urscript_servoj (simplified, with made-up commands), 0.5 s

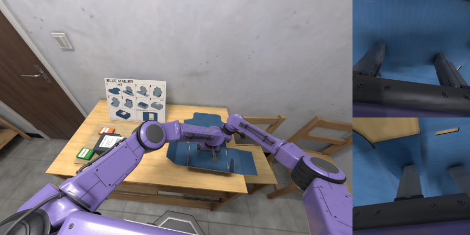R joints 69 31 90 63 -68 -78 -40, 593 -181 24, 0 20 -98, -100 -1 0, 0. L joints 85 -18 50 50 -53 -66 84, 506 -111 16, 8 0 -100, -1 100 0, 94. Torso joints 795. Base. Head 9 48. Camera 124 14 730, 66 10 -74, 16 -99 0
right: servoj([1.2001, 0.5490, 1.5698, 1.0915, -1.1914, -1.3603, -0.6963])
right: rq_move(255)
left: servoj([1.4846, -0.3205, 0.8668, 0.8663, -0.9293, -1.1511, 1.4699])
left: rq_move(0)
set_torso([0.795])
set_base([0.000, 0.000, 0.0000])
set_head([0.1570, 0.8389])

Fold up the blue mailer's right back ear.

right: servoj([1.2387, 0.6213, 1.5826, 1.1014, -1.1738, -1.4493, -0.7075])
right: rq_move(50)
left: servoj([1.4540, -0.3337, 0.8575, 0.8302, -0.9376, -1.1452, 1.4515])
set_base([0.000, 0.000, 0.0006])
